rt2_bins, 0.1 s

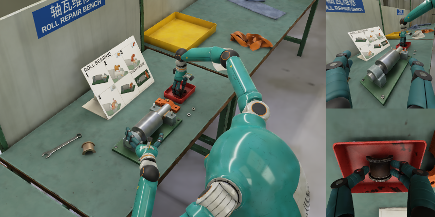R 498 -582 27, 0 0 -100, 19 98 0, 47, tips 0 -34 145, 12 30 146, -12 30 146. L 458 -25 194, 50 -87 -7, -85 -47 -23, 126, tips 0 75 145, 12 -74 147, -12 -74 147. Base. Camera -19 957 1258, 28 -71 -65, -92 -39 2

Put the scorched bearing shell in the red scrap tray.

0 128 135 140 129 125 155 152 128 128 128 128 129 128 128 129 128 128 128 128 128 128 128 0 128 128 128 128 128 128 128 128 128 128 128 128
